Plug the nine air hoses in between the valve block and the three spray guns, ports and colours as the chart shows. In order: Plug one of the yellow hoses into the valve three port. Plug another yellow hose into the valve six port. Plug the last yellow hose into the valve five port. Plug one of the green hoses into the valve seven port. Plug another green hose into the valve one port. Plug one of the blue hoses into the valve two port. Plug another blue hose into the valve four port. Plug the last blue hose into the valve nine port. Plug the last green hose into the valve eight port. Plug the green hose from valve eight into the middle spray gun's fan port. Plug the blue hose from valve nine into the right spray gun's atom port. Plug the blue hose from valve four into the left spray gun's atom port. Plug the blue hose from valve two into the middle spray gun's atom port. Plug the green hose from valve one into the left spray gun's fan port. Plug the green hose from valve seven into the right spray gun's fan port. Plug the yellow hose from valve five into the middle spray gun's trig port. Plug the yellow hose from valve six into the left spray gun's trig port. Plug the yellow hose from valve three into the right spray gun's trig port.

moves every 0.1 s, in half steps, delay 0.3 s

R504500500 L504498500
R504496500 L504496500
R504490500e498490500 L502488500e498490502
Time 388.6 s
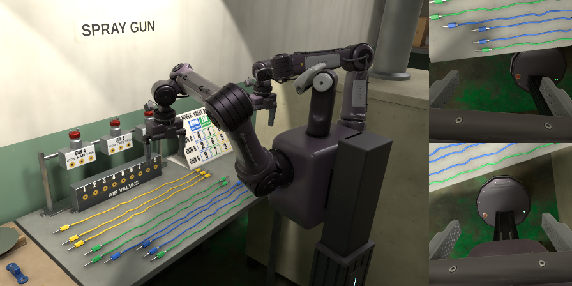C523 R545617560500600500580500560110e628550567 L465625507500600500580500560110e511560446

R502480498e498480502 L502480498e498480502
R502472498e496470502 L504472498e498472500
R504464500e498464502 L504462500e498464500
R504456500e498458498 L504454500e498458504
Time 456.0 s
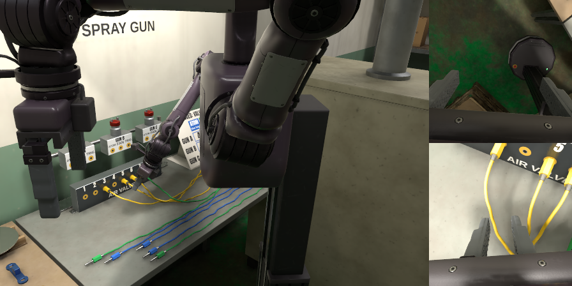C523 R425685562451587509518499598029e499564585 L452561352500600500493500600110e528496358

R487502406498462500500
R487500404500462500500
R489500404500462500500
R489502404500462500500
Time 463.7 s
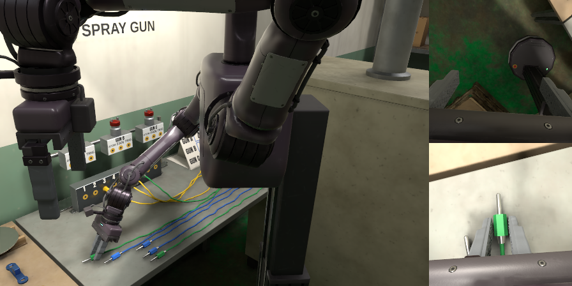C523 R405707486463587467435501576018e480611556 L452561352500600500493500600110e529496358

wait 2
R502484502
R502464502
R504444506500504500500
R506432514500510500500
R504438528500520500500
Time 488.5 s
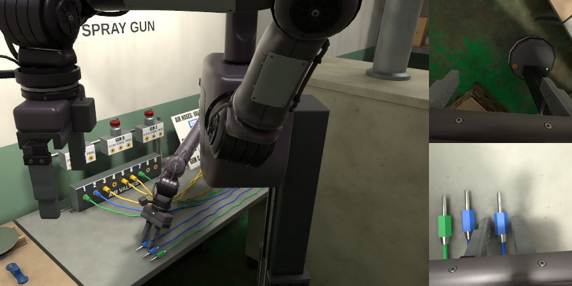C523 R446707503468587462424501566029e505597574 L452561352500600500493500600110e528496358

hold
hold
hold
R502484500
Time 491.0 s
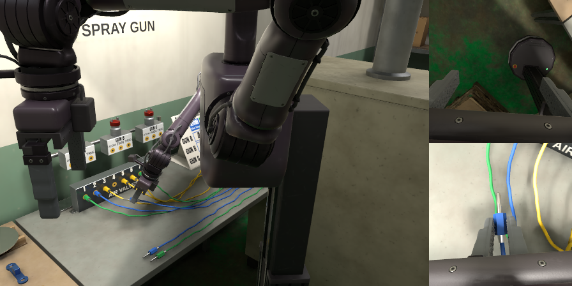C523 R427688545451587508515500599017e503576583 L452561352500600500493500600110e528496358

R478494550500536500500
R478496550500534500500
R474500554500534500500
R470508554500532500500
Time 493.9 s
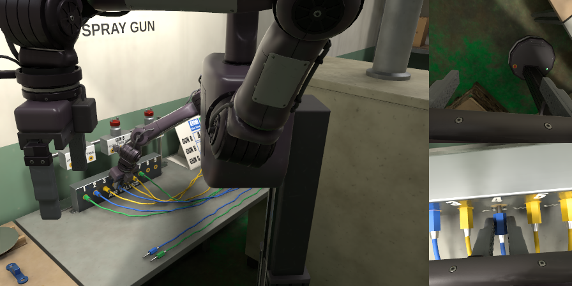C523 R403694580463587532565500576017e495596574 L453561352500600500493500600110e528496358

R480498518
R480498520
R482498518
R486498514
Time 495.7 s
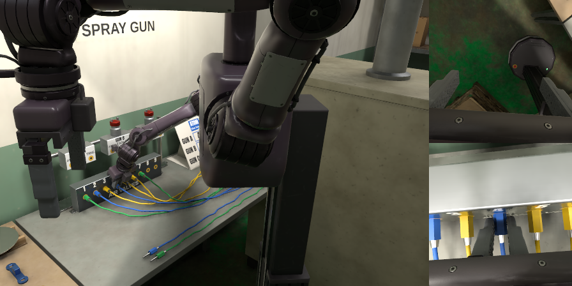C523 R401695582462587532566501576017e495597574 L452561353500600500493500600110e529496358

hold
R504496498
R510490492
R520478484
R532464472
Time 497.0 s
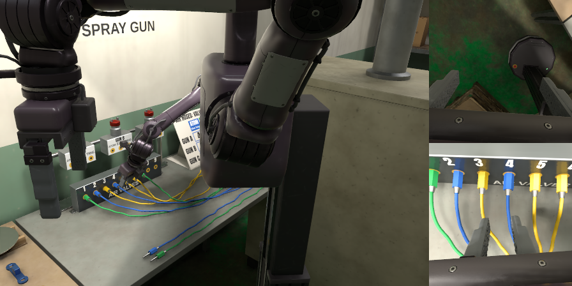C523 R415684566457586526552500585029e502581582 L452561352500600500493500600110e528496358

R539502442500464500500
R539502442500464500500
R539502442500464500500
R541502444500464500500
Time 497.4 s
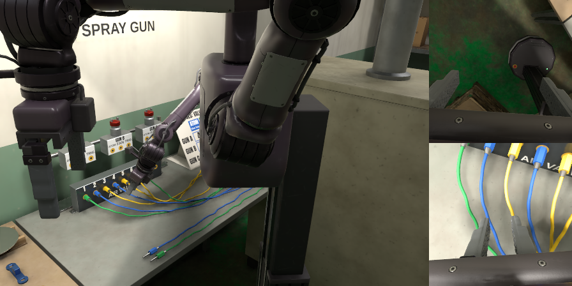C523 R423684553452587513527500596029e502574584 L452561352500600500493500600110e528496358

R541502444500464500500
R539502442498464500500
R541504442498464500500
R541502442500464500500
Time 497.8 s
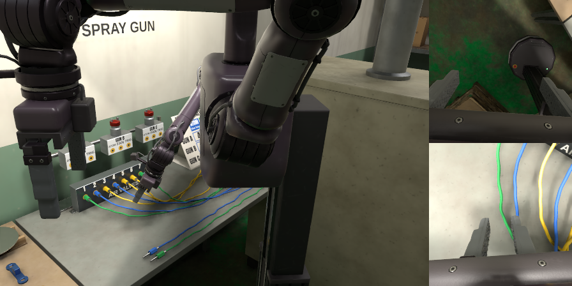C523 R431685541450587500499500600029e502571584 L452561352500600500493500600110e528496358

R543502442500464500500
R541502442500464500500
R543504444500464500500
R543502444500464500500
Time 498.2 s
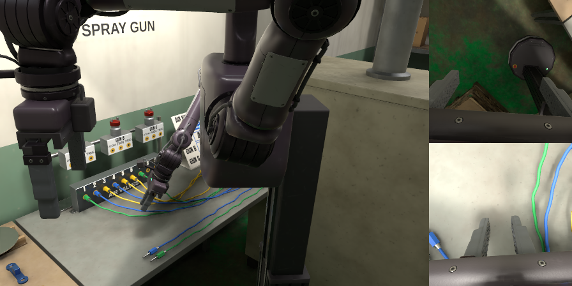C523 R439686529452587487475500597029e503571584 L452561352500600500493500600110e528496358

R543502444498464500500
R541504444498464500500
R539508444500464500500
R530526448500472500500
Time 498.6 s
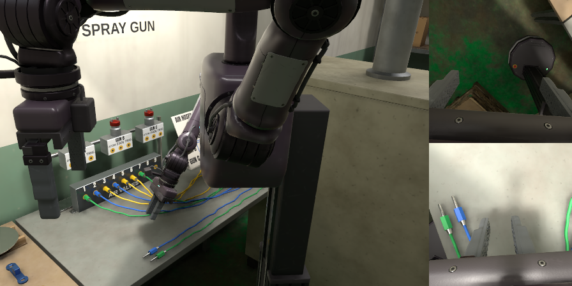C523 R449687515458587474447500585029e504574584 L452561352500600500493500600110e528496358

R516546456500480500500
R504546470500488500500
R500534484
R498518494
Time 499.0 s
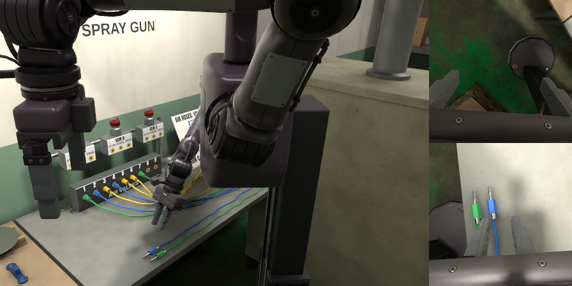C523 R457690503466587464427500569029e507581582 L452561352500600500493500600110e528496358

R500506500
hold
hold
R498510496
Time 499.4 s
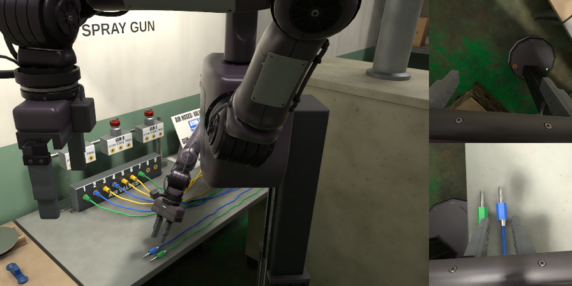C523 R457698498468587462424501565029e509591578 L452561352500600500493500600110e528496358

R492522492500500502500
R488532488
R486536486
R488530486
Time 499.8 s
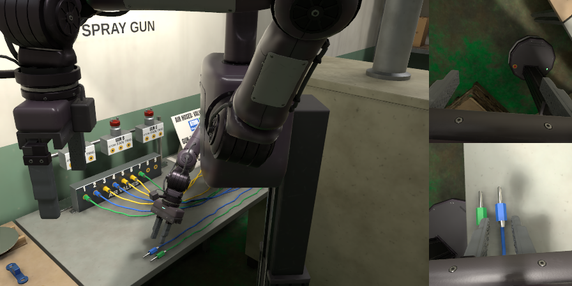C523 R456699498468587462424500565029e509592577 L452561352500600500493500600110e528496358

R492522490
R498512494
hold
hold
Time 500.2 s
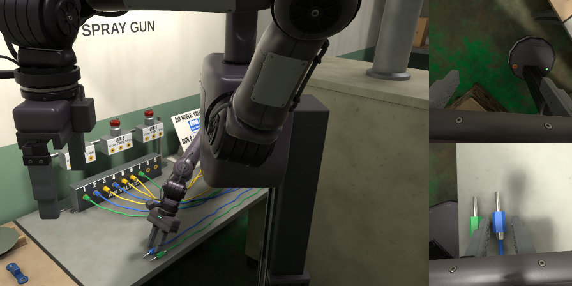C523 R453706495468587462424500565029e510600573 L452561352500600500493500600110e528496358

R502498500500500500472
hold
hold
hold
hold
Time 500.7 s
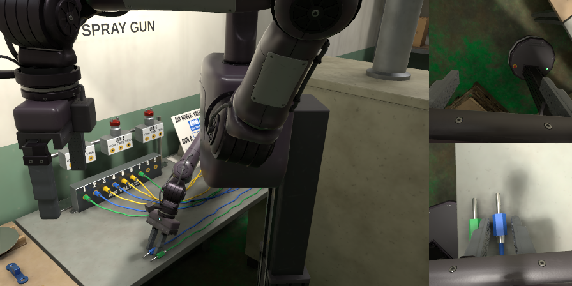C523 R453708495468587462424500565029e510601572 L452561352500600500493500600110e528496358

hold
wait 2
R502484502
R504464502500502500500
R506444508500506500500
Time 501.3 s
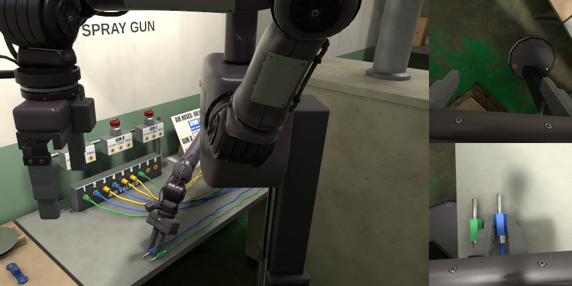C523 R453707495468587462424500565017e510601572 L452561352500600500493500600110e528496358

R508432518500514502500
R506438544500524502500
R505454570500532500500
R501474586500536500500
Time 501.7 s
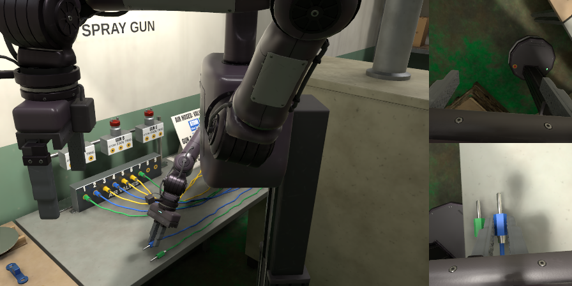C523 R453698496466587463426500567017e510596575 L452561352500600500493500600110e528496358

R499490594500536500500
R497496596500536500500
R497496598500536502500
R499494598500536502500
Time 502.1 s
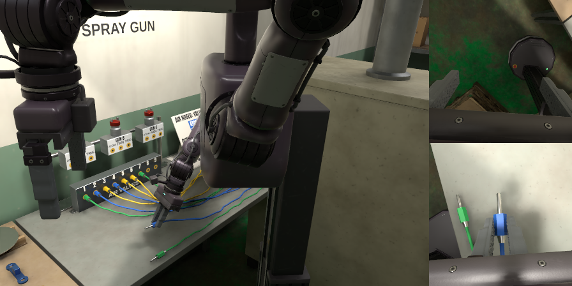C523 R454690511459587472444500583017e508580582 L452561352500600500493500600110e528496358

R501496598500536500500
R499496596500536500500
R499496596502536500500
R501494596502536500500
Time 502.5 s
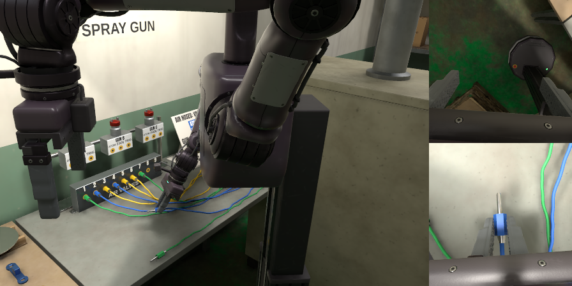C523 R453689533452586484469500595017e503568585 L452561352500600500493500600110e528496358

R501494596500536500500
R501496596500536500500
R501496596502536500500
R501494596502536500500
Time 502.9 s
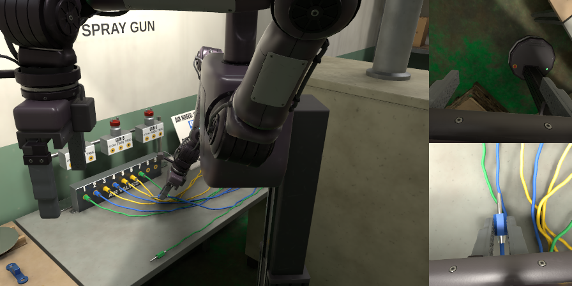C523 R453688554450587498496500600017e498559585 L452561352500600500493500600110e528496358

R503494594500536500500
R503494594500536500500
R503494596502536500500
R503494596502536500500
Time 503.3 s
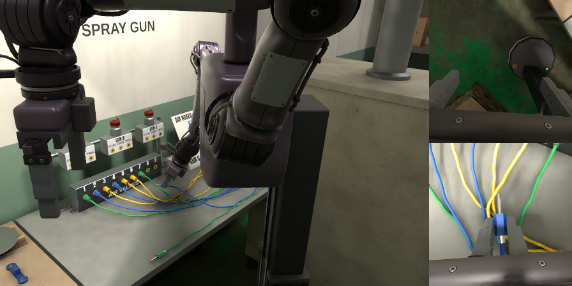C523 R453687576451587512523500597017e495554584 L452561352500600500493500600110e528496358

R503496594500536500500
R499500592500534500500
R493508586500530500500
R483520570500520500500
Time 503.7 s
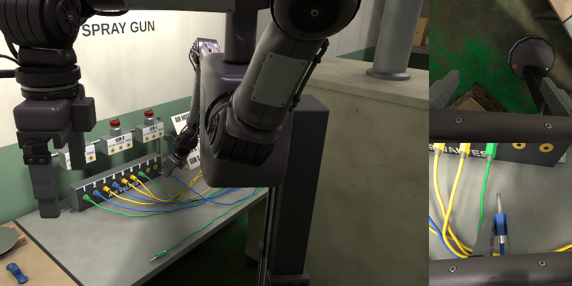C523 R453687597456587525549500587017e494551584 L452561352500600500493500600110e528496358

R474530552502512500500
R476528530
R482520516
R490508506
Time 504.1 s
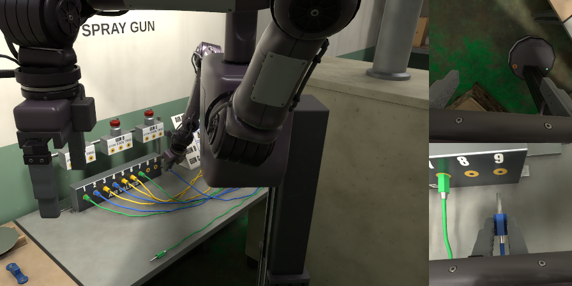C523 R450690615462587532564500576017e497555585 L452561353500600500493500600110e528496358

hold
hold
hold
hold
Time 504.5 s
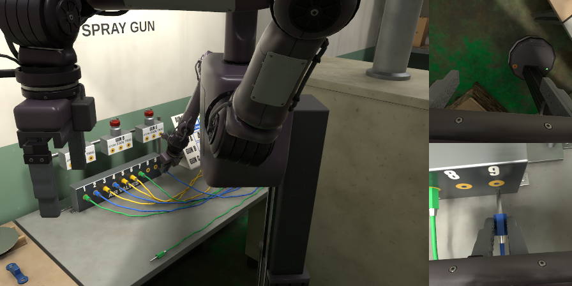C523 R447695618462586533566500575017e501564585 L452561353500600500493500600110e528496358

hold
hold
hold
R502496496
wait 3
R498498504
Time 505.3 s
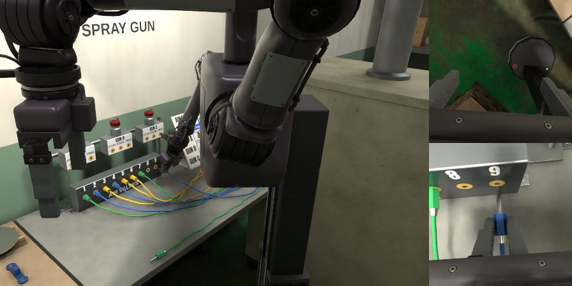C523 R447694618462586533565500576017e500564585 L452561353500600500493500600110e528496358

R494498506498500500500
R492498506
R492498506
R492498506
R492498506
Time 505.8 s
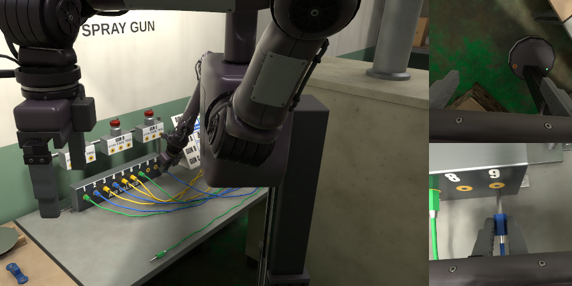C523 R446694619462586533566500576017e501564585 L452561353500600500493500600110e528496358

R492498508
R490498510
R486498512
R484498514
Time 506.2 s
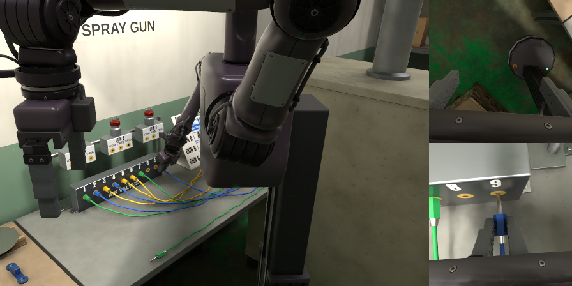C523 R444694621462587532565500576017e501566585 L452561353500600500493500600110e528496358

R480498518
R478498520
R476498522
R470498526
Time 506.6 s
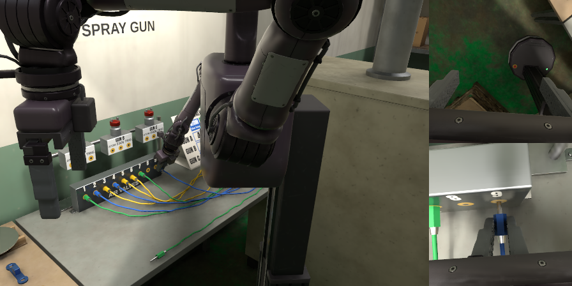C523 R441694623463587532565500576017e502568584 L453561352500600500493500600110e528496358

R470498528
R478498520
hold
hold
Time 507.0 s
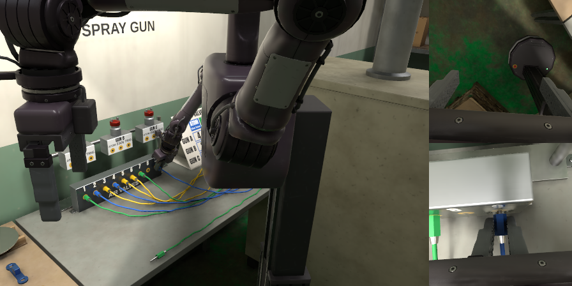C523 R439694625463588532565500576017e502572584 L453561351500600500493500600110e528496358

R488498514
R494498508
R500498500
R506498496
